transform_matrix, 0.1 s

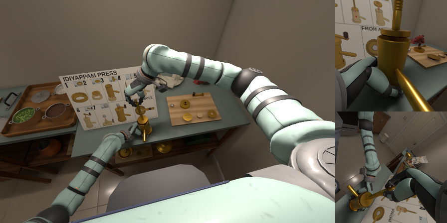R 412 34 255, 0 0 -100, -1 100 0, 5, tips 13 30 104, 20 48 105, 5 47 106. L 406 23 16, -8 -77 -63, -99 12 -1, 53, tips 14 -8 105, 21 -70 105, 6 -78 105. Base. Head -13 54. Camera 76 -14 662, 55 -13 -83, -22 -98 1
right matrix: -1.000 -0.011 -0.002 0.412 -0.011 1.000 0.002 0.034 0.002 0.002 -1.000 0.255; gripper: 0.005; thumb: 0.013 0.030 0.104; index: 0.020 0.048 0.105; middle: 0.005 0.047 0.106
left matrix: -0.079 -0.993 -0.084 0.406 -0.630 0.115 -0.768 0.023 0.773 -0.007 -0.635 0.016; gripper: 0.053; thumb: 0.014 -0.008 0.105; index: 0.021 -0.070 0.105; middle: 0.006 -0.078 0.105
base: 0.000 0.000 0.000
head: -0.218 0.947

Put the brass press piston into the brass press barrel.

right matrix: -1.000 -0.011 -0.002 0.412 -0.011 1.000 0.002 0.035 0.002 0.002 -1.000 0.253; gripper: 0.000; thumb: 0.014 0.039 0.101; index: 0.019 0.044 0.104; middle: 0.005 0.043 0.104
left matrix: -0.074 -0.993 -0.089 0.406 -0.638 0.116 -0.761 0.022 0.766 0.000 -0.643 0.012; gripper: 0.039; thumb: 0.014 -0.035 0.100; index: 0.019 -0.064 0.105; middle: 0.005 -0.062 0.103
